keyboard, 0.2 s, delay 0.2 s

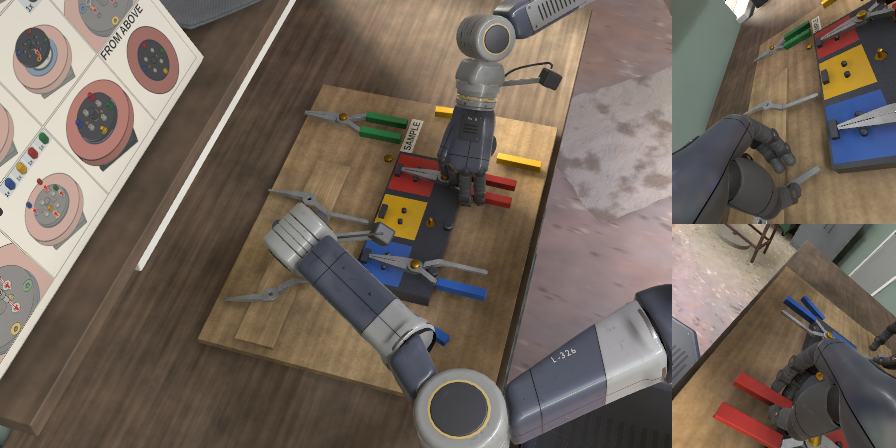R 166 1047 923, 5 100 -2, -31 0 -95, 12, tips 15 33 125, 23 60 126, 6 60 126, -10 43 56, -22 41 51. L -78 1041 782, 0 100 0, 8 0 -100, 18, tips 15 -31 125, 24 -63 125, 6 -63 125, -10 -41 66, -22 -39 59. Base. Camera 1094, -4 77 64, 100 5 0

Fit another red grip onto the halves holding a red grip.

R> z7 ring 0 -1 2 L> x1
